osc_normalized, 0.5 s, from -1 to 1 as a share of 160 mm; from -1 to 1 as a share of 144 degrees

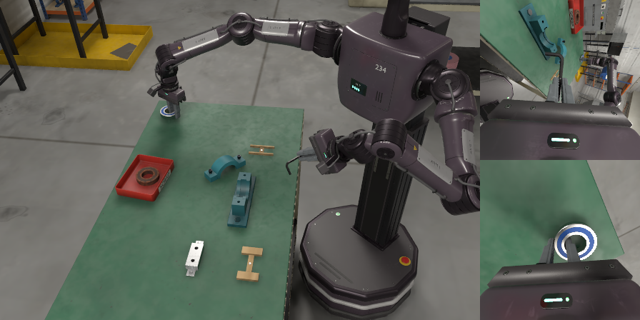R 451 -669 16, 0 0 -100, 18 -98 0, 22. L 463 34 240, 9 -81 -58, 2 -58 81, 6. Base. Camera 1205 678 1076, -47 -59 -66, -76 65 -4

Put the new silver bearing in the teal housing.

[0.202, 0.161, 0.334, 0.006, -0.048, -0.057, 1.00, 0.000, 0.000, 0.000, 0.000, 0.000, 0.000, 1.00, 0.000, 0.000, 0.000]
